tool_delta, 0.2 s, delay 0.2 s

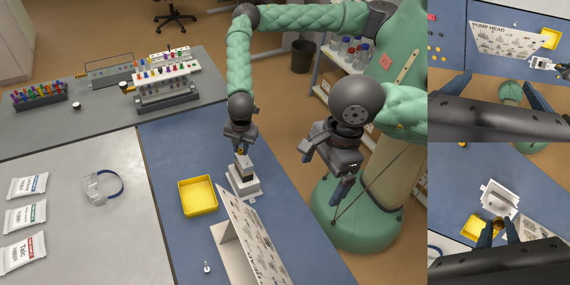R 44 842 747, 0 100 0, 90 0 -44, 25. L 194 554 401, -11 99 -3, -27 0 96, 110. Camera 1863, -5 73 68, 100 6 0

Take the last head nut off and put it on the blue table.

R528404493500500536496 L485574574501524499500
